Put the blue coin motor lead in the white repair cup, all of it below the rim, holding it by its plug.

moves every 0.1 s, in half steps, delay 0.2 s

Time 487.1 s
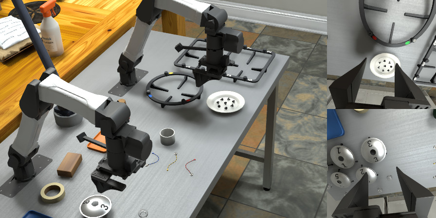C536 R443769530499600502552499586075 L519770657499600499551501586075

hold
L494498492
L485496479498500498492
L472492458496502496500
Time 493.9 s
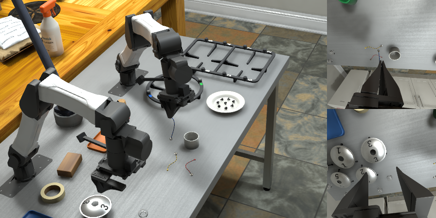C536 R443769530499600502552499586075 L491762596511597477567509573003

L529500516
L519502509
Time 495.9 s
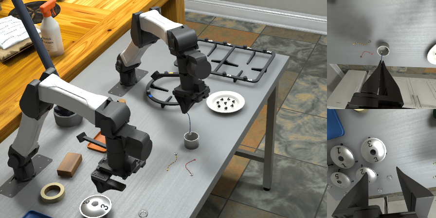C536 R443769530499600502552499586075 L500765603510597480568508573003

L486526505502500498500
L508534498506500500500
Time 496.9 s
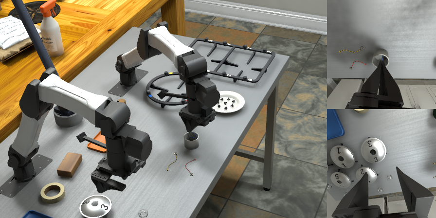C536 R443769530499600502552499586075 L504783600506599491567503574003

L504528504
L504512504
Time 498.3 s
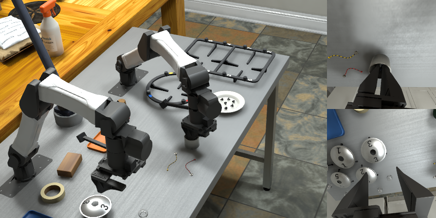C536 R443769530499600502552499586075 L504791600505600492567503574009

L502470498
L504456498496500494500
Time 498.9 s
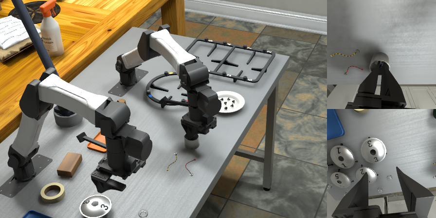C536 R443769530499600502552499586075 L504787600506599492567502574013

L553404525483500489507
L562428536485500489500
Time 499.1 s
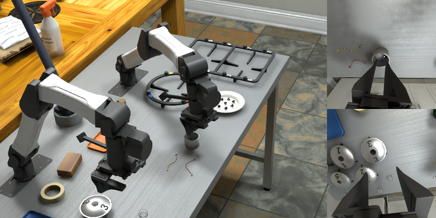C536 R443769530499600502552499586075 L505780600509599488567503574030

L560452534486500491500
L547470525488502493500
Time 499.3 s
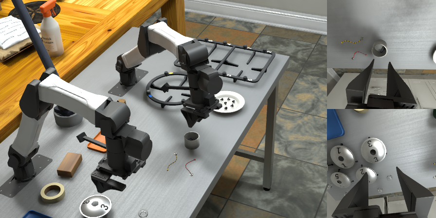C536 R443769530499600502552499586075 L510773601512598483567505574037

L531480518492502496500
L517484511494502496500
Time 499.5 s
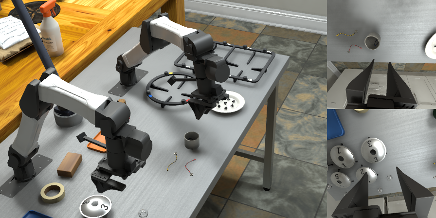C536 R443769530499600502552499586075 L516769605515597480567505574037

L508486504494502498503
hold
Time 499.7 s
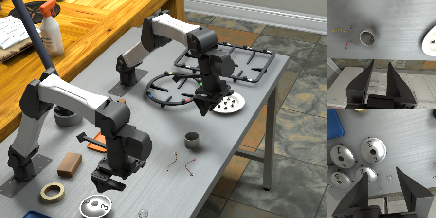C536 R443769530499600502552499586075 L519768606516596478567505574037

L504486502496500498500
hold
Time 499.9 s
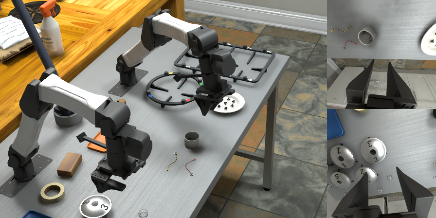C536 R443769530499600502552499586075 L520768607516596478568505573041

hold
hold
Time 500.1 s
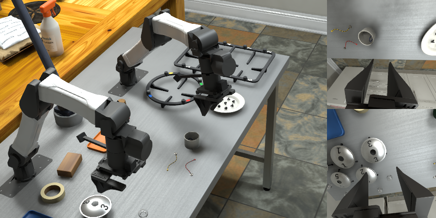C536 R443769530499600502552499586075 L520768607516596478568505573040

hold
hold
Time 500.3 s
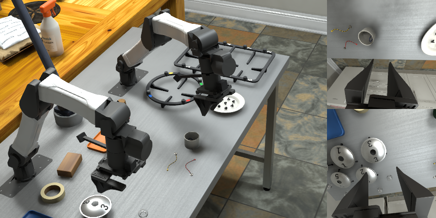C536 R443769530499600502552499586075 L520768607516596478568505573040

hold
hold
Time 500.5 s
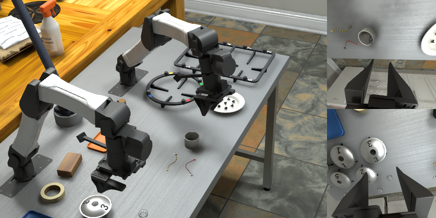C536 R443769530499600502552499586075 L520768607516596478568505573040

hold
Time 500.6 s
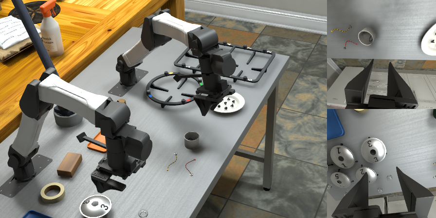C536 R443769530499600502552499586075 L520768607516596478568505573040

hold
L504484500
done
